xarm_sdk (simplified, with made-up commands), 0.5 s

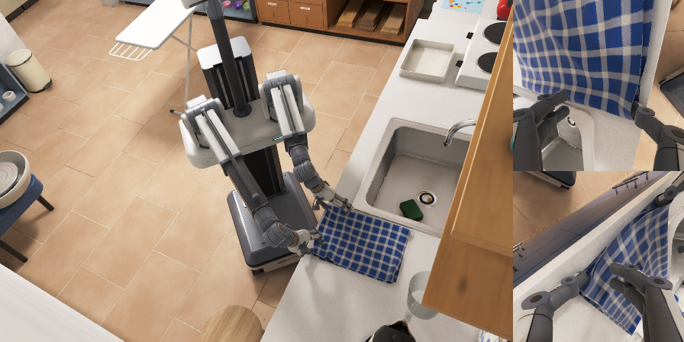R 652 74 939, -6 55 -84, -27 80 54, 29, tips 0 -24 145, 12 23 147, -12 23 147. L 546 209 956, 27 38 -89, -66 -60 -46, 80, tips 0 49 146, 12 -48 147, -12 -48 147. Camera 1329 -107 2336, -62 4 -78, 28 94 -17
right.set_servo_cartesian([652.1, 73.6, 939.0, 147.1, 6.0, -165.0])
right.set_gripper_position(197)
right.move_thumb(0.0, -23.6, 145.4)
right.move_index(11.5, 22.8, 146.7)
right.move_middle(-11.5, 22.7, 146.7)
left.set_servo_cartesian([545.8, 208.6, 955.6, -152.7, 5.2, -45.2])
left.set_gripper_position(539)
left.move_thumb(0.0, 49.0, 145.6)
left.move_index(11.5, -48.3, 146.6)
left.move_middle(-11.5, -47.7, 146.8)

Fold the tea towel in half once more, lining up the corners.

right.set_servo_cartesian([651.8, 73.6, 937.7, 147.0, 5.9, -165.0])
right.set_gripper_position(239)
right.move_thumb(0.0, -29.7, 146.4)
right.move_index(11.5, 22.9, 146.7)
right.move_middle(-11.5, 22.3, 146.7)
left.set_servo_cartesian([543.3, 201.1, 961.6, -152.8, 5.1, -45.2])
left.set_gripper_position(542)
left.move_thumb(0.0, 49.1, 145.5)
left.move_index(11.5, -47.7, 147.0)
left.move_middle(-11.5, -48.4, 146.7)
